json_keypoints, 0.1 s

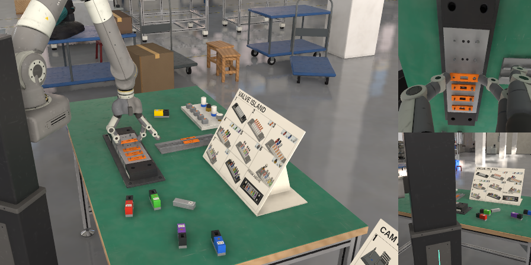R 408 -141 71, 0 0 -100, 69 -73 0, 61, tips 0 -44 176, 30 108 171, 0 40 178, -30 107 171. Base. Camera -910 -951 809, 84 33 -42, 37 -93 0
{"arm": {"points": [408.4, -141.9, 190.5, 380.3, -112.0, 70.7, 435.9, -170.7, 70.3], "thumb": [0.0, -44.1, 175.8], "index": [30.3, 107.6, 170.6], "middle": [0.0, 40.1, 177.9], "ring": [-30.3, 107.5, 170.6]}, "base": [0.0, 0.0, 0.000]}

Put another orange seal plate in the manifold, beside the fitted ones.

{"arm": {"points": [407.2, -142.1, 188.4, 384.5, -117.5, 68.6, 429.9, -165.5, 68.3], "thumb": [0.0, -35.6, 174.7], "index": [30.3, 108.2, 169.8], "middle": [0.0, 28.6, 176.2], "ring": [-30.3, 108.3, 170.2]}}
